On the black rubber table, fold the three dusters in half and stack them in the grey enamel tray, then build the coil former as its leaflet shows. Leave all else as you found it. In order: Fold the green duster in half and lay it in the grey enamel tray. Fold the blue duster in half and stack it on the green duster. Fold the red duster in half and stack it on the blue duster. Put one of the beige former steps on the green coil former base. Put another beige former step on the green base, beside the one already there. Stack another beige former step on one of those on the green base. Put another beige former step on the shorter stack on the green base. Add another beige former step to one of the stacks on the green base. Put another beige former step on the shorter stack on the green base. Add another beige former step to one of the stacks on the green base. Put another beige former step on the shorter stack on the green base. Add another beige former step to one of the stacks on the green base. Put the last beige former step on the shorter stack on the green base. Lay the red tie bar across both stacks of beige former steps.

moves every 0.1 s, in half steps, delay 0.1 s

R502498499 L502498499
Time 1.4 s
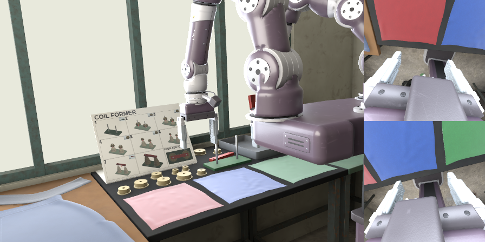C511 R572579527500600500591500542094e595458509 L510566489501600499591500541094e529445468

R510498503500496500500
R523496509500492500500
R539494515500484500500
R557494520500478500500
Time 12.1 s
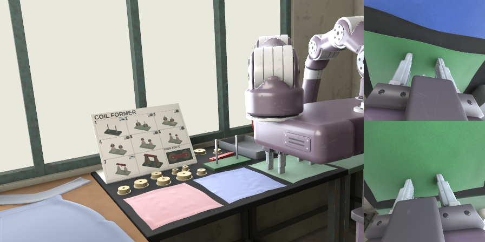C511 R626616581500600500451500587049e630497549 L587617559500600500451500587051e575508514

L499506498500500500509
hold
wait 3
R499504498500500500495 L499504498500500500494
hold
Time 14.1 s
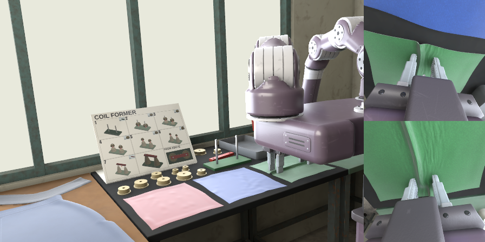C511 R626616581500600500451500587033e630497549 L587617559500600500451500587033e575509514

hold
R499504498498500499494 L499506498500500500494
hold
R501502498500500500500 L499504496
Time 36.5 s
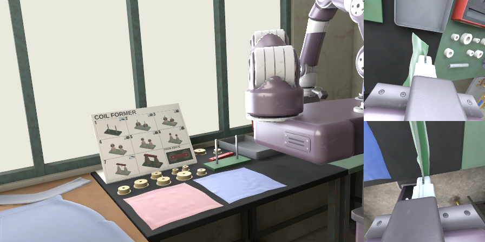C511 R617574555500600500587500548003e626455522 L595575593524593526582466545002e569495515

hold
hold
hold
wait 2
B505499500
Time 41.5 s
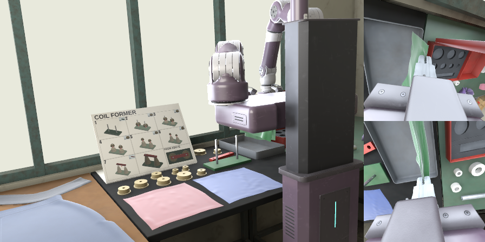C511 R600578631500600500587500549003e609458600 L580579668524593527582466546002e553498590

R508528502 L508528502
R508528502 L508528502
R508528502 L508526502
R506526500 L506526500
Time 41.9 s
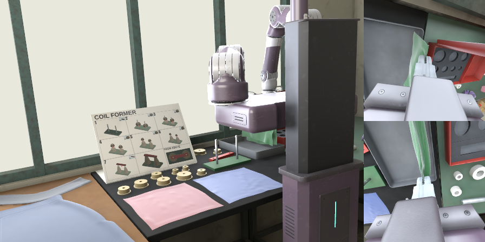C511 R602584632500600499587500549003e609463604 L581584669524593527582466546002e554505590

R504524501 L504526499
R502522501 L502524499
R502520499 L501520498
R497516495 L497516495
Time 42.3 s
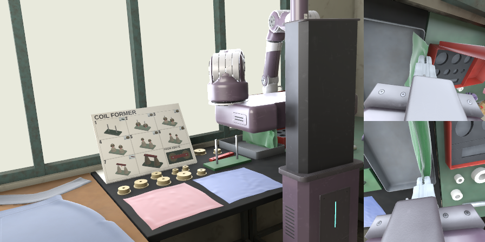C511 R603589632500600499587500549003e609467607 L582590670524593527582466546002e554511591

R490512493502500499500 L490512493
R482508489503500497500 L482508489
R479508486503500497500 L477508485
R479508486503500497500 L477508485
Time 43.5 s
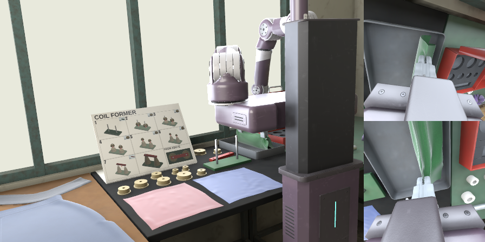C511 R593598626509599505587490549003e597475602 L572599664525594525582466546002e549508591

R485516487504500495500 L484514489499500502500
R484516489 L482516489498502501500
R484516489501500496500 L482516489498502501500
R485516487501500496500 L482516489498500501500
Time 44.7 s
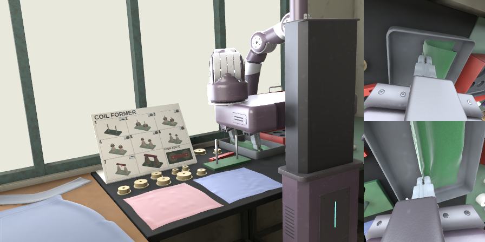C511 R583610621518598510586479548003e587488596 L562611658523595519583470547002e544515591

R490512491 L490512493499500504500
R493508494 L493508496
R495506495 L495504496499500502500
L497502497
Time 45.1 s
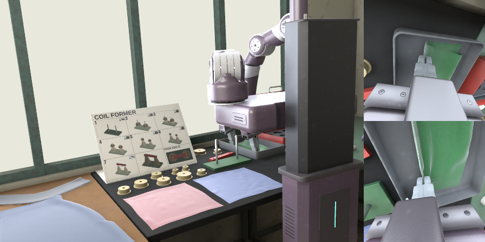C511 R581612620518598510586480548003e585490596 L560613658521596518584472547002e543516591

hold
R501498498
hold
R501498498501500498511 L501498498500500500512
hold
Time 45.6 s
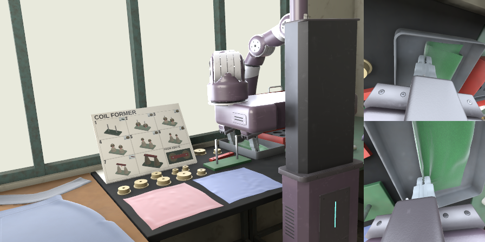C511 R581612620518598510585479548007e585490596 L560613658521596518584472547002e543517591

R501498498500500500500
R501498498
R501498498500500500512 L499498496500500500512
hold
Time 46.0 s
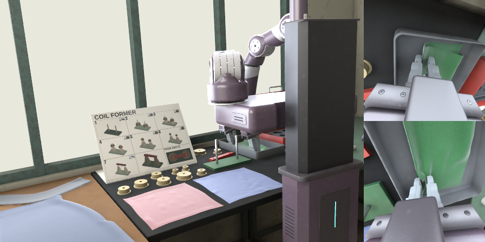C511 R581612620518598510585479548026e585490596 L560613657521596518584473547026e543517591

hold
L501498498
R499498498 L499496498
R493490494 L493490494
R488482490 L488482490
R486476490 L486474490
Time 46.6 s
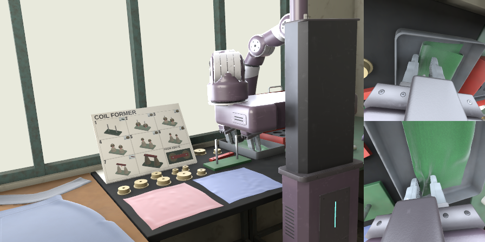C511 R580611620518598510585479548026e584489595 L559612657521596518584473547026e543514591

R486470490 L486468490
R484460491 L484460489
R484450489 L482450489
R484436489 L482436489
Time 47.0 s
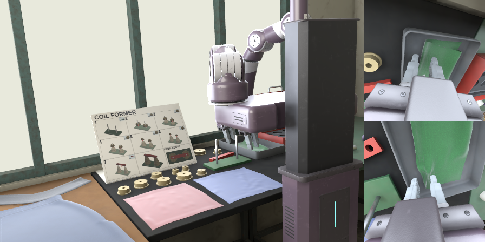C511 R577604618518598510585479548026e584482592 L556605655522596518584472547026e541505590

R482426489500500500508 L483424487500500500508
R483420487 L483416487
R485418487500500500516 L485416487500500500509
R488424492 L488424490
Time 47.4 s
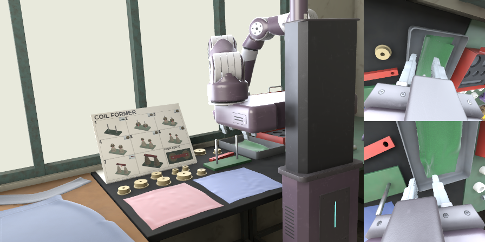C511 R573587615518598511585479548042e586469586 L552588653522596519584472547042e539489587

R491436493498500499508 L490434493498500499508
R493454494 L493452496
R495470496 L495468496
R499484498 L497482497
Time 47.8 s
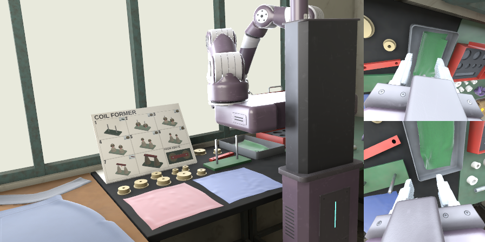C511 R572577615518598510585480548050e589462583 L551578652522596518584472547050e538482585

hold
R501498498
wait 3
L502498499
hold
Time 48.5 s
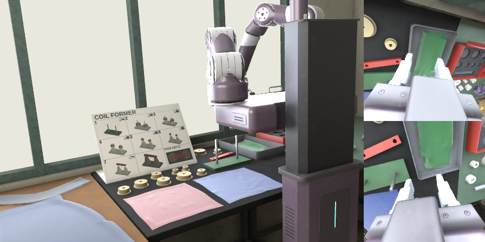C511 R572576615518598510585480548050e589462582 L550577652522596518584472547050e537481585

hold
hold
B497500500
L501498498 B486500500
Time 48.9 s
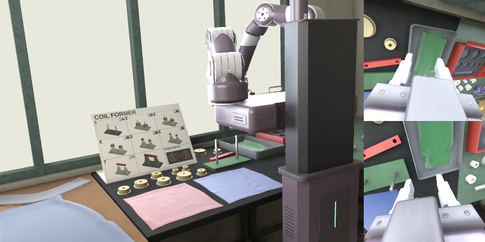C511 R572576614518598510585480548050e589462582 L551577652522596518584472547050e538481585

B471500500
B457499500
B447499500
B440499500
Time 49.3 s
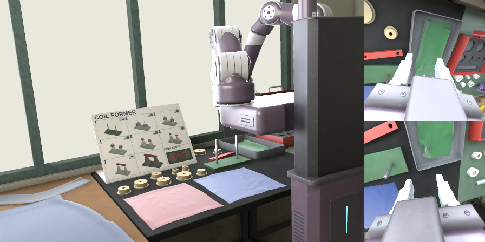C511 R578576600518598510585480548050e596461567 L558577637522596518584472547050e545480570

B438499500
B442499501
B449500501
B460500500
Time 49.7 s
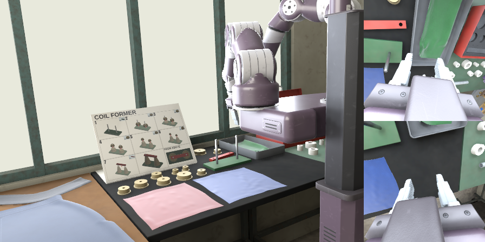C511 R589576578518598510585480548050e606462546 L568577615522596518584472547050e554482549

B474500500
hold
hold
hold
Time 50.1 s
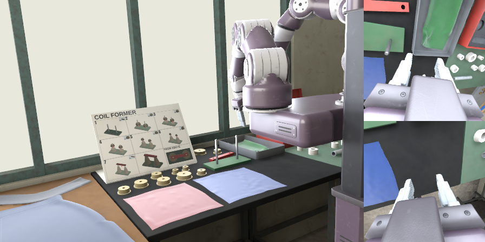C511 R591576572518598510585480548050e608462540 L570577609522596519584472547050e557482542

hold
hold
hold
hold
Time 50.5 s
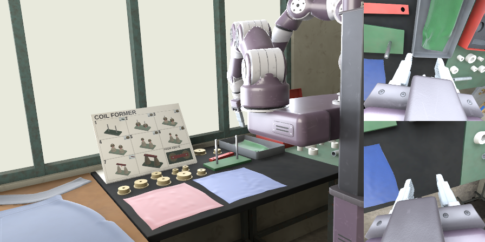C511 R591576572518598510585480548050e609461540 L570577610522596518584472547050e557481542

hold
L499500498
R498498493499496502500 L491498487498496501500
R498498487498490501500 L482496474498490501500
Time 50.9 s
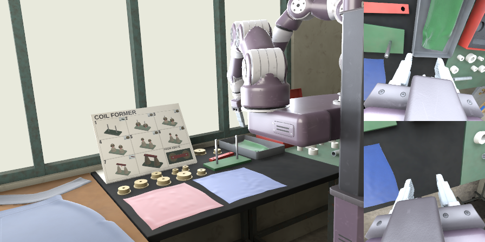C511 R591576572517598510584480550050e609461540 L569577609521596518583473549050e557481542

R495498480497482503500 L473496457495482503500
R494500477495478503500 L464498444493478504500
R491500474495474505500 L455500437490474505500
R489500474495472505500 L453500432490472505500
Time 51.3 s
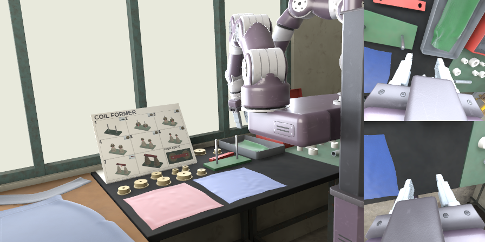C511 R590576568514599509577484562050e609460538 L562577599516597516576477561050e555474538

R489500474495470505500 L455500433490470505500
R489502472495470505500 L455500431488472505500
R489504474492472506500 L457500432488472505500
R488504476492472506500 L459498432488470507500
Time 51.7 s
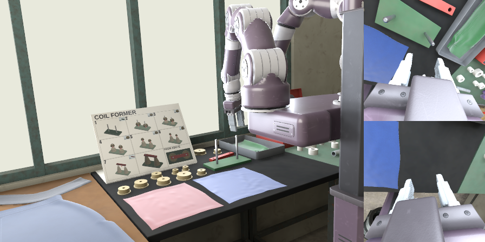C511 R587577563509599507562489577050e608459536 L553577585510599512562484577050e551467533

R486504477494470507500 L458500434488470507500
R486504475495470505500 L460500435488470505500
R486504477493472504500 L462498435490470505500
R485504479493472504500 L466498436490470507500
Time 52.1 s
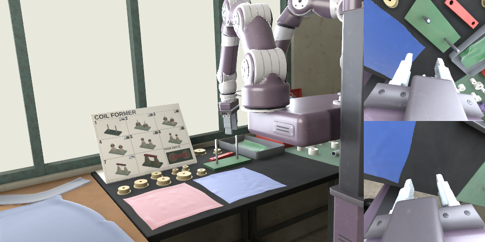C511 R584578558504600504545495589050e607459536 L545577572505600507544492589050e548463528

R483504481494470507500 L468500439488472507500
R482506482494470507500 L469500439488472505500
R482508484495470503500 L470502437493470504500
R480508484498470501500 L470504437498468501500
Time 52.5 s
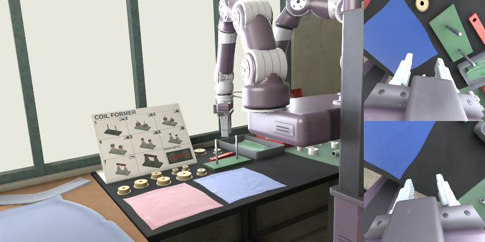C511 R579580554501600500522500598050e605460536 L538577558500600501522499598050e546460524

R476512483500470500500 L471510434498468499500
R474514482500470500500 L472514432498470499500
R474518482499470502500 L472520432499470502500
R473522484499470502500 L474526432499468502500
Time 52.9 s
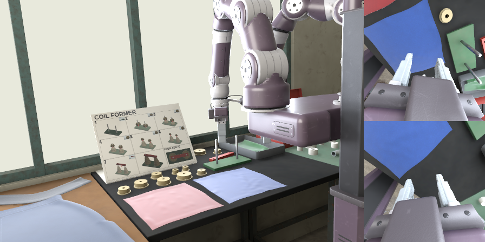C511 R574583551501600500502500600050e600463535 L533580546501600501503499600050e541458520

R474526482500468500500 L477530433498468501500
R473528484500468500500 L478534438498468499500
R475530485499470502500 L479538442500470500500
R479534488499470502500 L481542449499470502500
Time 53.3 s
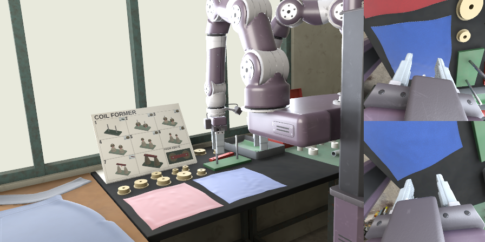C511 R569589548501600500480500598050e594469534 L528588533501600500480500598050e534462519

R484536489501470502500 L487544457499468502500
R488540492501470502500 L491546466500470500500
R493544494499474502500 L493550479500474500500
R499550496500478500500 L497556489500480500500
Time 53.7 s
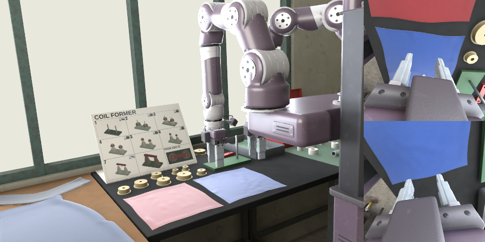C511 R565599546501600500458500591050e589476534 L525599526500600500458501591050e528471521

R501558498 L501564496500488500500
R500566500 L502570499
R502558501499500502500 L502560499
R502542499 L502544499
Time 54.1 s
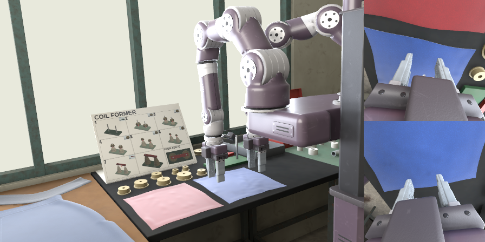C511 R565611546501600500455501589050e585488536 L525612526501600499454501589050e525484526

R502522499 L502522499
hold
hold
hold
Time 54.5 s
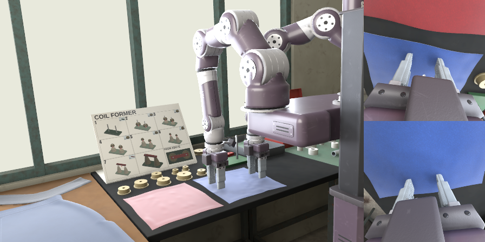C511 R565614546500600500455500589050e584490537 L525615526500600500455500589050e525487527

hold
hold
L502498501
R504498501
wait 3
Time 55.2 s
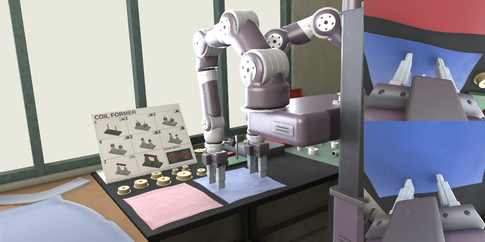C511 R565614547500600500455500589050e584490537 L525615526500600500455500589050e525487527

R502500501 L503500497
R501502502 L506500493
R499502502 L507502491
R500502500 L504502495
R502504499 L502504499
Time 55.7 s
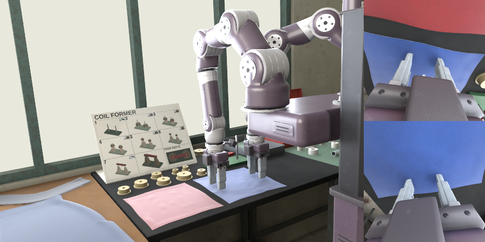C511 R565615547500600500455500589050e584491537 L526615525500600500455500589050e525488527

R502504499
R502504499 L502502499
L501502498
R502504499 L501504498
